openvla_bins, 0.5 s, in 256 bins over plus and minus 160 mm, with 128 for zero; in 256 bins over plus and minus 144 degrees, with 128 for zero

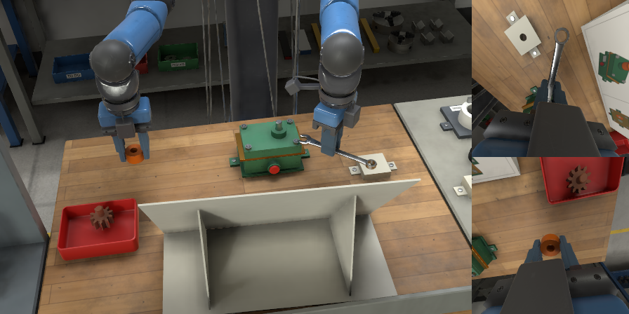R -209 -10 1072, 4 72 70, -99 12 -7, 37. L 196 -23 1075, 4 71 70, -55 60 -58, 13. Base. Camera 839, -4 -72 -70

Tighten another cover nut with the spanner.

128 128 128 128 128 128 73 128 133 134 128 128 128 1 128 128 128
